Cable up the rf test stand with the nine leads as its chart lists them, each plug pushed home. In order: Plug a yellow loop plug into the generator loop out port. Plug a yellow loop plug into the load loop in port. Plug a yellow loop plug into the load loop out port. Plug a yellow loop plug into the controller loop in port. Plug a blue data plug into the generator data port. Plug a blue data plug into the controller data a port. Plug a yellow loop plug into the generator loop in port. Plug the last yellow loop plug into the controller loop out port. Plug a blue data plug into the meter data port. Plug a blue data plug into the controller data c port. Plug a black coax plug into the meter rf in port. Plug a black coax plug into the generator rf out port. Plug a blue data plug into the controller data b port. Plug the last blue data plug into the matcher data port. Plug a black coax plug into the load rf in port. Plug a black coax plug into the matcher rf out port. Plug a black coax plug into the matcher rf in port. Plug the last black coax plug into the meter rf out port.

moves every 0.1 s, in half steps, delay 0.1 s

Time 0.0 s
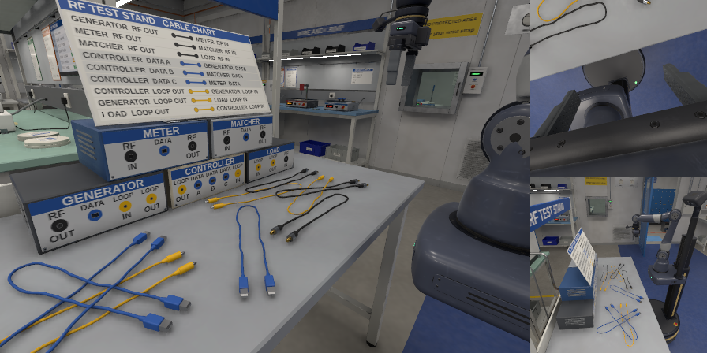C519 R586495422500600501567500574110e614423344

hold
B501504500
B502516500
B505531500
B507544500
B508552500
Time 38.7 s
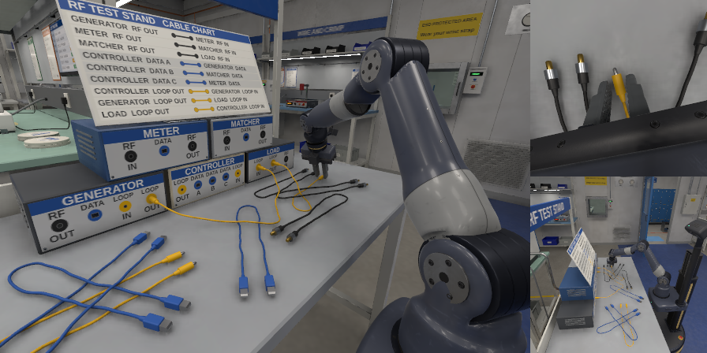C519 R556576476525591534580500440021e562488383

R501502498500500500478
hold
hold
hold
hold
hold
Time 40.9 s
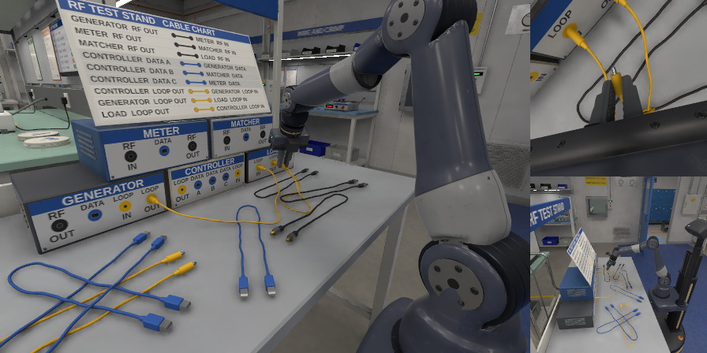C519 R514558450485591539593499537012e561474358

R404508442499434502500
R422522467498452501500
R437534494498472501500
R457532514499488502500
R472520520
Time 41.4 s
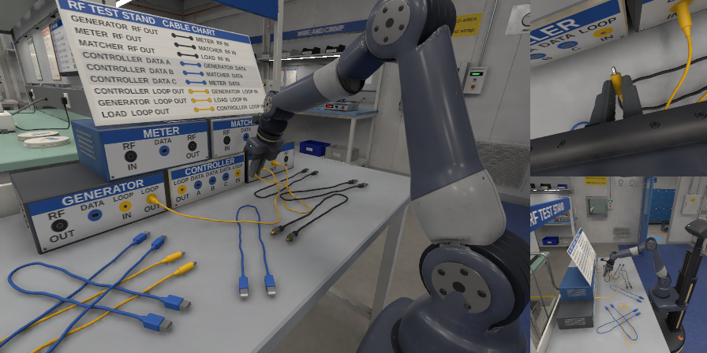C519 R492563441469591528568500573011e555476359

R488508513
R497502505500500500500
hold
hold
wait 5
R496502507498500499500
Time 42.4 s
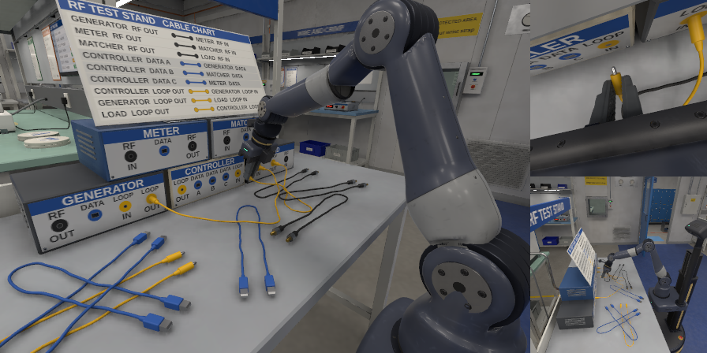C519 R490565443469591528567500574011e552479363

R488504515
R482504520497498497500
R482502520
R486502515
R487500511500500500500
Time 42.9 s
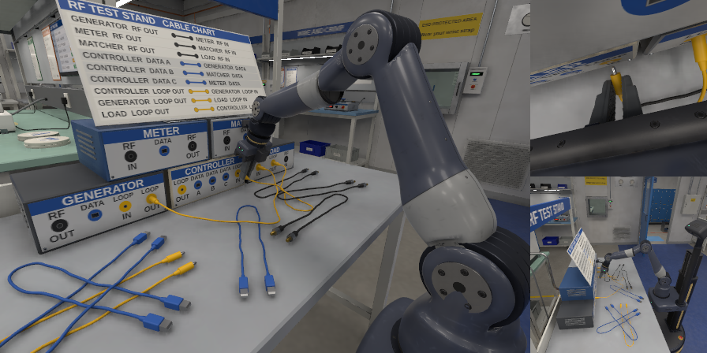C519 R486566447470592526567500575011e549482367

R486498513
R485498519
R479498524
R474498528
hold
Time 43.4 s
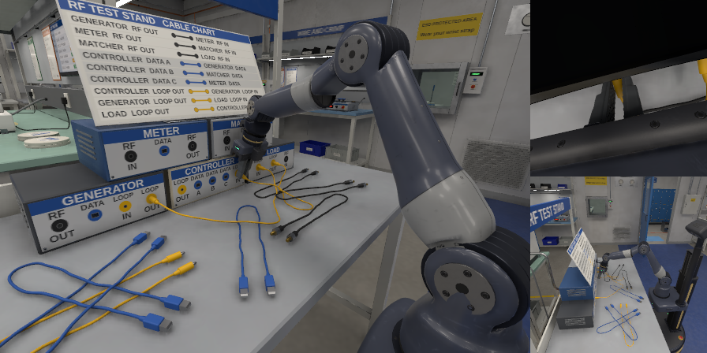C519 R483567449472593523566501575013e546485371

hold
R497498505
R504498499
R507498498
hold
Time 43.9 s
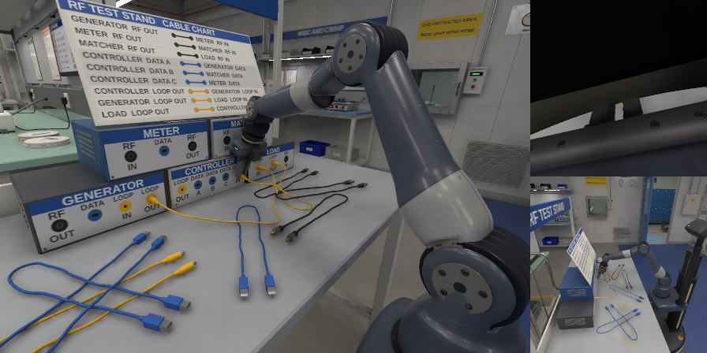C519 R482567450470592526566501575012e546485371

hold
hold
R507498496
R511498490
R511498490
hold
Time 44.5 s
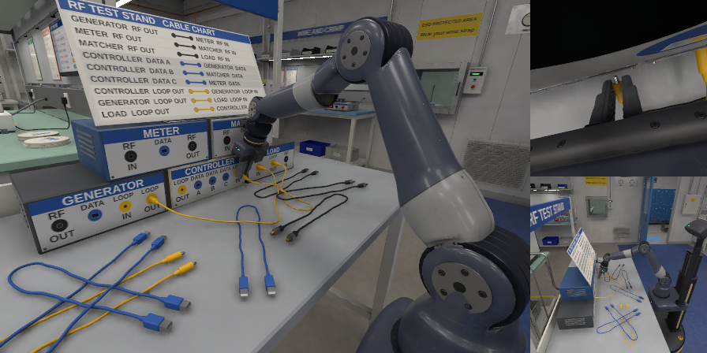C519 R484566449470592526567500575012e548483369

hold
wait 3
R498496501
R495492503498500499500
R492494506
R489496510
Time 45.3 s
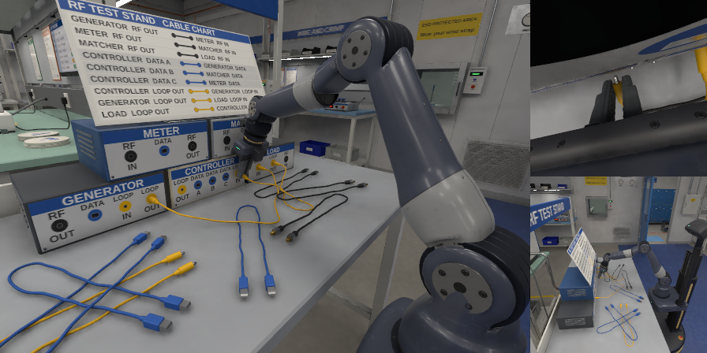C519 R484566449471592525567501575012e547484369

R487498511
R484496514
R478494519
R476494523
R475494524
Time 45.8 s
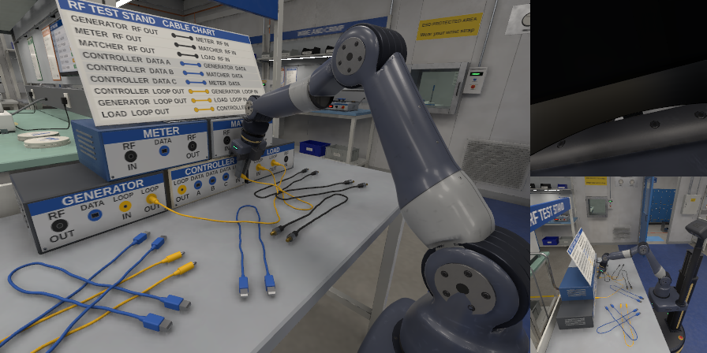C519 R482566450472593525567501574012e545486371

R476494523
R484494514
R497504503500500500500 B500500500
hold
hold
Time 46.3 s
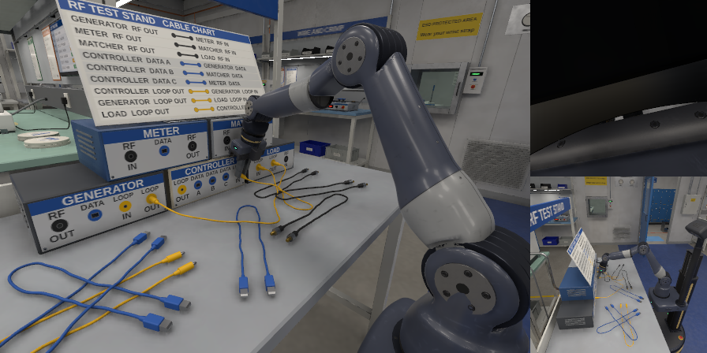C519 R482566450472593525567501574012e546486371

hold
hold
R497502503
R498502501
R500502500
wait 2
R500500500500500500510
R500500500500500500507
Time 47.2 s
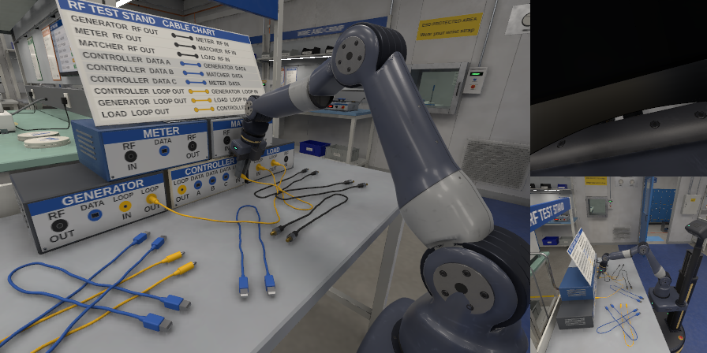C519 R482566450472593525567500574012e546485371

hold
R502500501
R502500499
R508500494
R513500489
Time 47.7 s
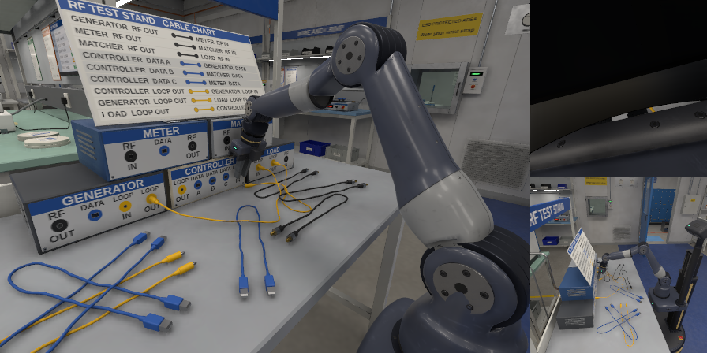C519 R483567449472593525567500574019e546485370

R513498491
hold
hold
R501498498500500500481
hold
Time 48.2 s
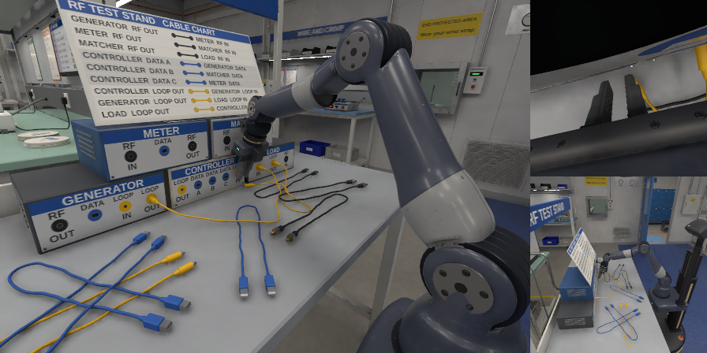C519 R484567448472593525567500574018e547484370

hold
hold
hold
R497498503
R491496510500498500500
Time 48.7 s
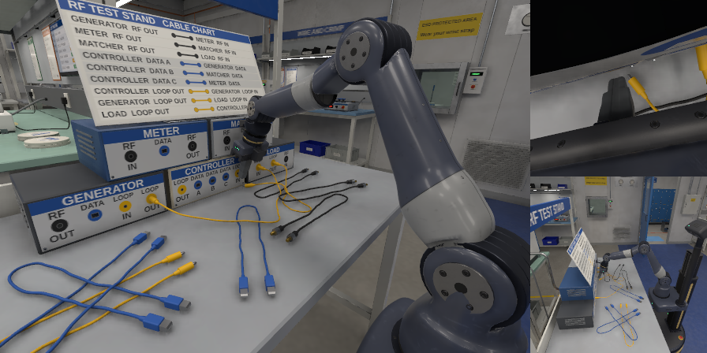C519 R484567449472593525567500574000e547484370

R489494512499498502500
R489494512501498502500
R486494513
R483494518501496502500
R483492518
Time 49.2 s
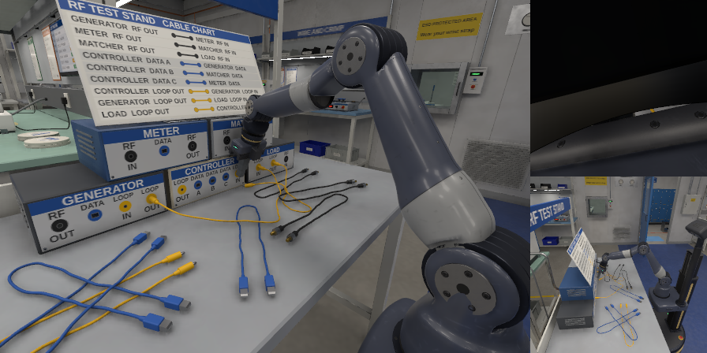C519 R482566450471593524566501575000e546486371

hold
R494494507500500500500
R503494497
R505494495
hold
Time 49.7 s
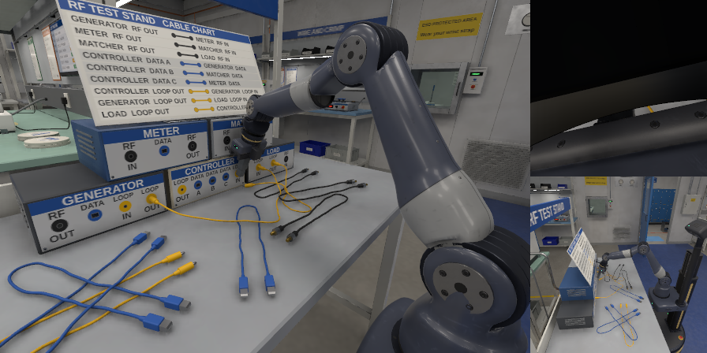C519 R482565450470592525566501576000e546485371

hold
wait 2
R509500498502490501510
R516502500501478502513
R520504501501468502500
R525506500503464503509
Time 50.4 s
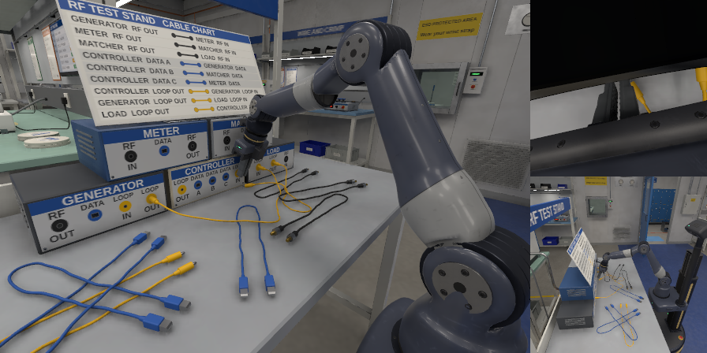C519 R484566450468592523559501581011e548484371

R525508498503462505500
R525510500501464504500
R516520500501474502500
R508530500502486501500
R504532499
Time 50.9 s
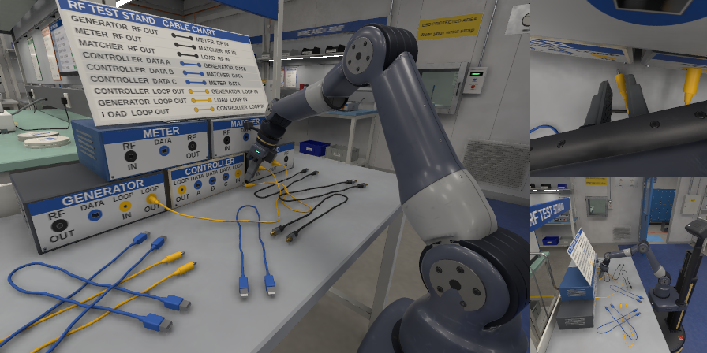C519 R490569450460591513531500595020e552485374

R502528499500498500503
R502514499
R502502499500500500479
R501498498
hold
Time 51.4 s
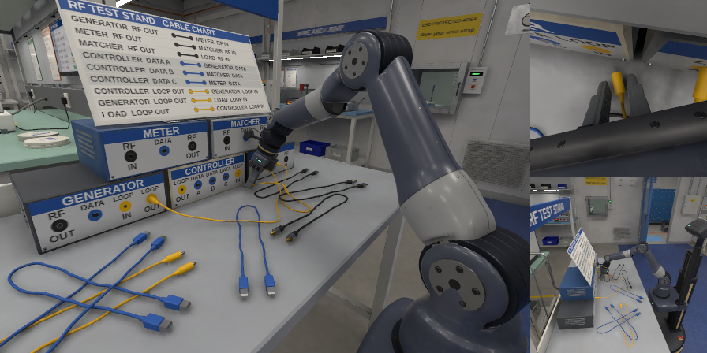C519 R490575450459591512529500596020e551487376

hold
R502496501
R502480501
R502460499499502502500
R505440487502512507500
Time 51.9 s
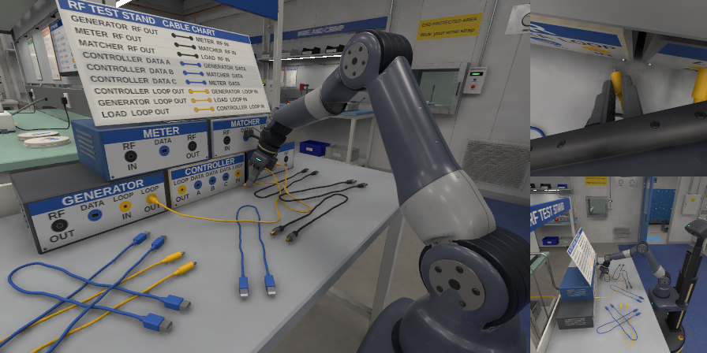C519 R490572450459590512529500596011e552486375

R511430474505526512500
R517442457510542519500
R522472448514554524500
R512500464513548520500
R495520488509532513500
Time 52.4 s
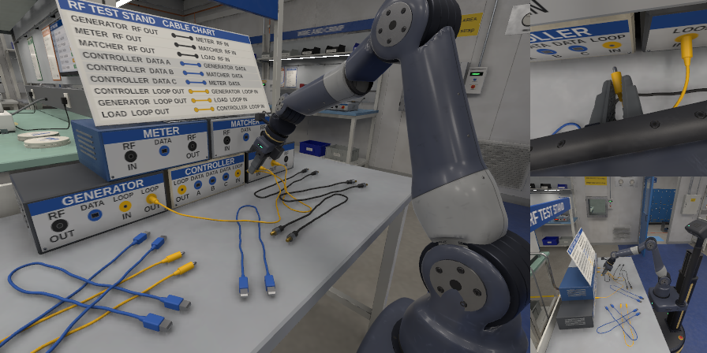C519 R493560442454583532556500583011e559475358

R481526510505516505500
R479520517
R486508513
hold
R500498500
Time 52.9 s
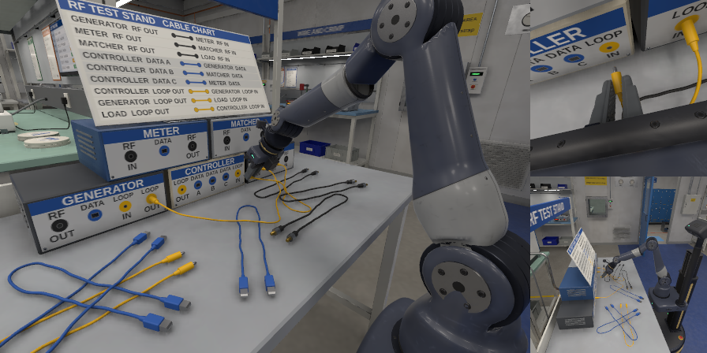C519 R490565443455578542568500574011e557475358

hold
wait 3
R494498507501500502500
R486498513503500505500
R483498516
R483500516503500503500
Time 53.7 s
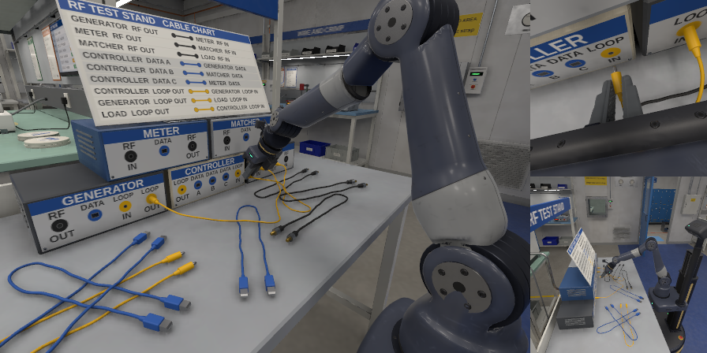C519 R488565445453577543568500574011e556476360

R486500515
R489498512
R489498512
R485496517
R480496520
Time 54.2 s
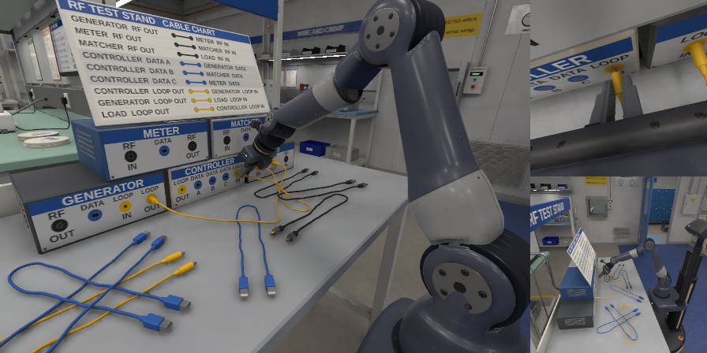C519 R484565448452577543568500574011e553478362

R477498523
hold
hold
R494496509
R501496502
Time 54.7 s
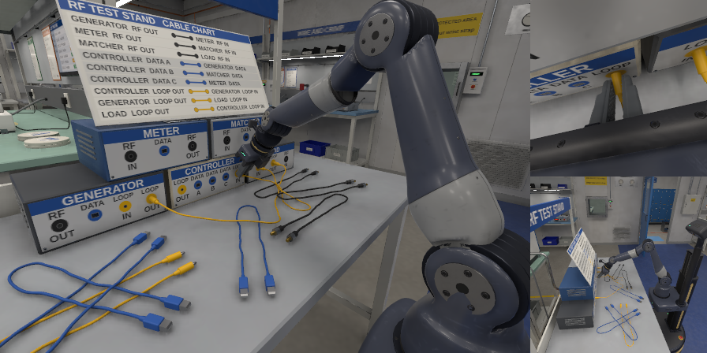C519 R483565449454578542568500574011e552479364

R502496501
R502496501
hold
hold
R502496501501500502510
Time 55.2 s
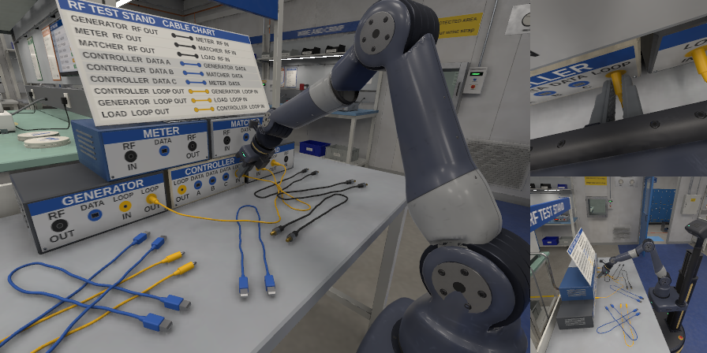C519 R483565449453577543568500574011e553479363

hold
hold
R501500498500500500500
R503490497
R511476490
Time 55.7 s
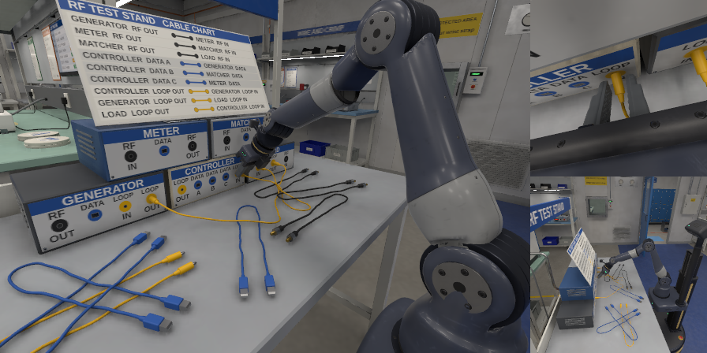C519 R483565449452576544568500574021e553479363

R521462475500502500500
R531452452498506499500
R515458434497514497500
R478482426495524495500
R446500420495532495500
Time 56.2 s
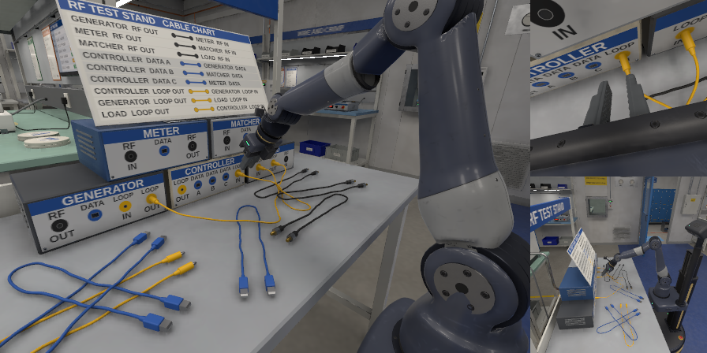C519 R487555438456577546573501568021e559473353

R435506415493536494500
R434504412491540496500
R429504409491542496500
R429506409493542496500
R427508407490542497500
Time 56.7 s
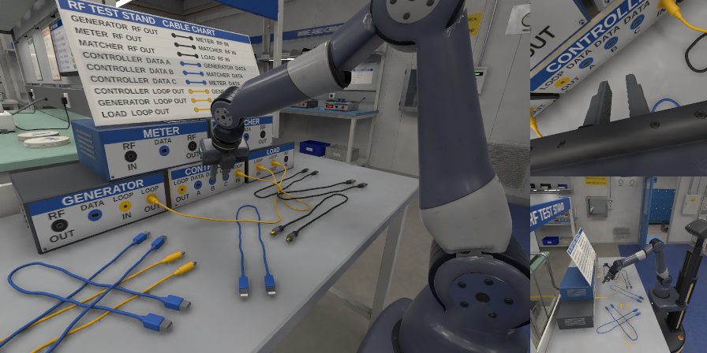C519 R469557414478583552592500539021e549473344

R429506407490542499500
R430506405490540499500
R428506405490540499503
R429506407490542499500
R429508407489542501500
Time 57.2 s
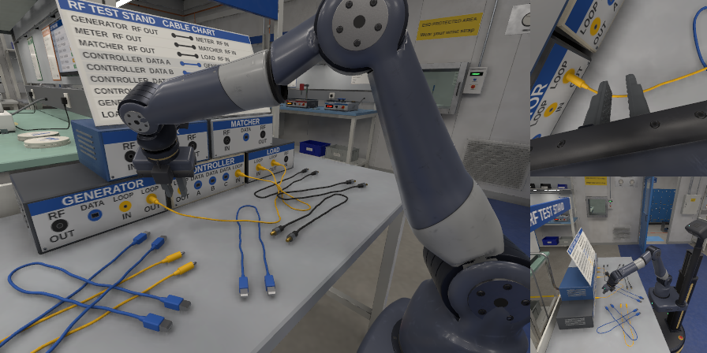C519 R449558388499587549600501501024e530481340

R436518413491536502500
R447528426493530502500
R471534459495518503500
R493536488
R502522501
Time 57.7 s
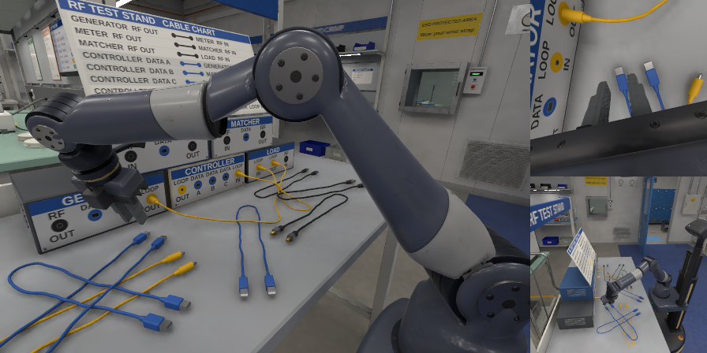C519 R436566370510590542597501474024e512496335

hold
hold
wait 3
R503496503
hold
R502498501
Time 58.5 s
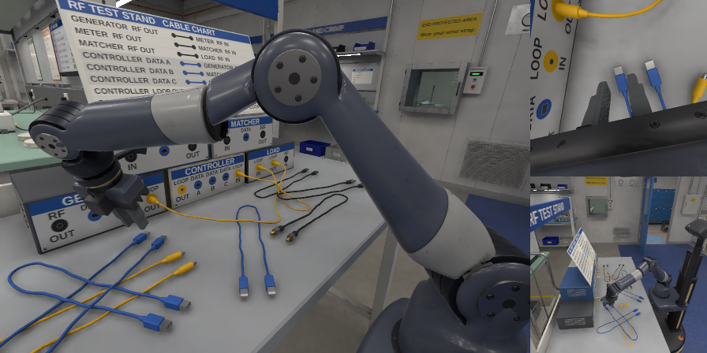C519 R436567370510590541597501475024e512496335

hold
hold
R504510499498500499500
R504524499499500498500
R502532499
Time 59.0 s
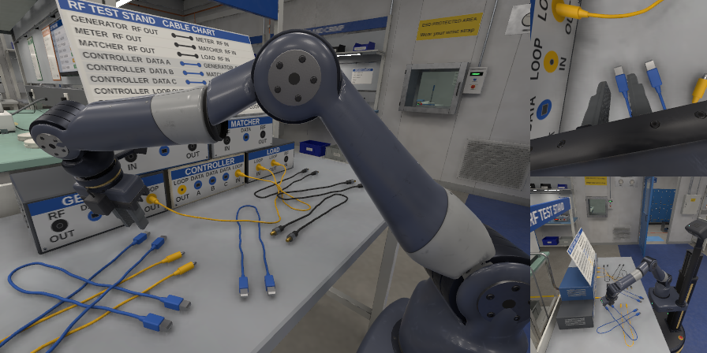C519 R436568370510591541597501475024e512496335

R502530499
R504526499
R502520499
R502510501
R502502501500500500482
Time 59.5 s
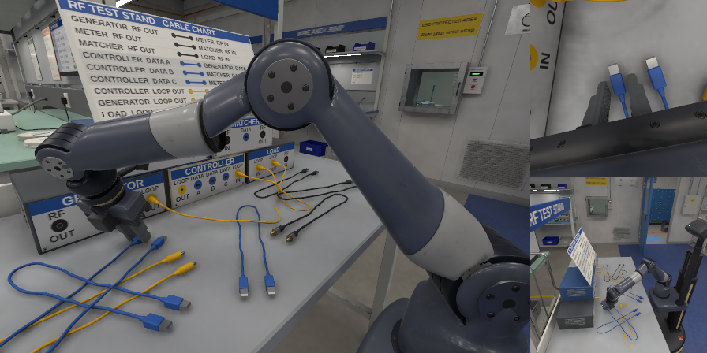C519 R436576370511591541597500475024e510498335

hold
hold
hold
R504496499
R504480499
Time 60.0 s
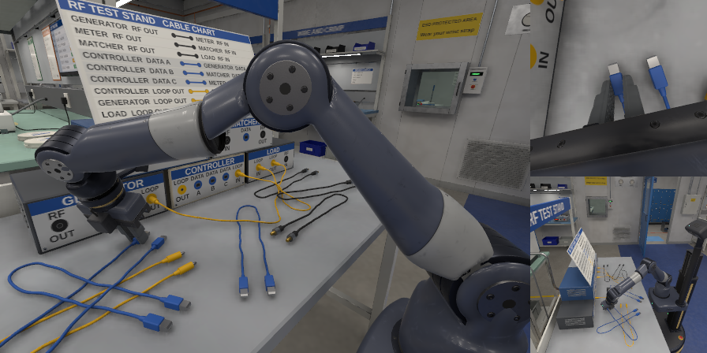C519 R436576370511591541597500475014e510498335

R500458500500498500500
R497438497499486502500
R491432494500468500500
R485448488500448500500
R479476484498436499500
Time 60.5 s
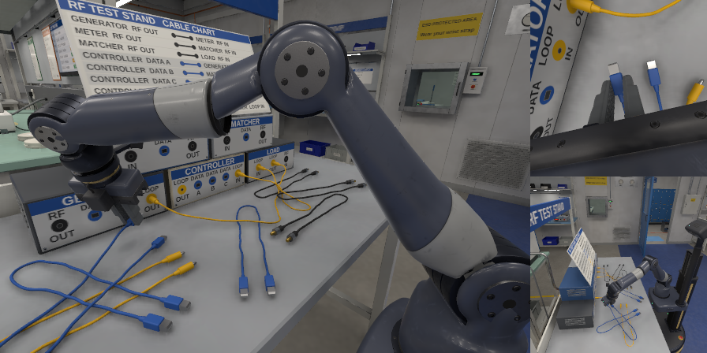C519 R434563369504591542600500491014e513494334

R478486482498428499500
R478488480499426502500
R478486480499426502500
R478490482499430502500
R474506497498444499500
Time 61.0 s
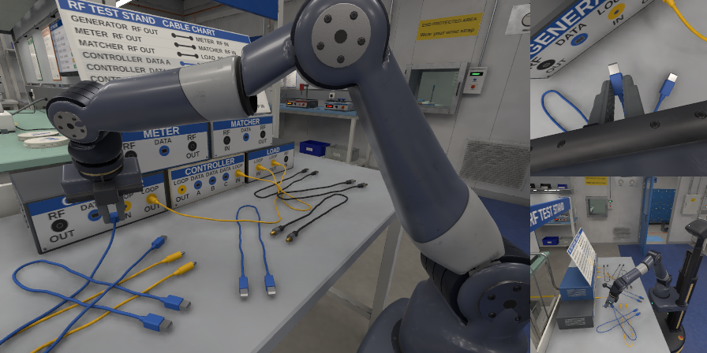C519 R427560363474591534580500560014e523485333

R470522511498462499500
R470528519500480500500
R476520523
R488508515
R497500505
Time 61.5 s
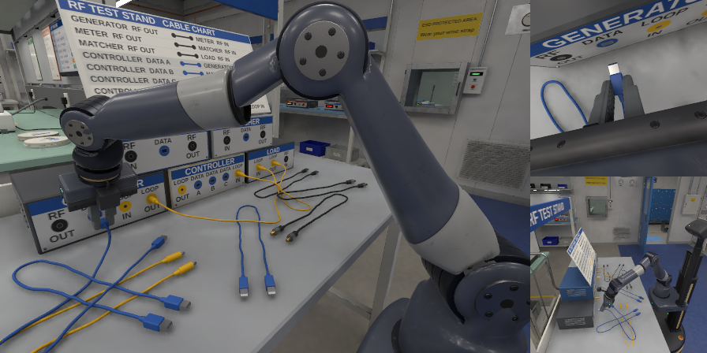C519 R420565367469591529568499574014e519489336

R502498501499500502500
hold
hold
R496496507
R490494514501498498500
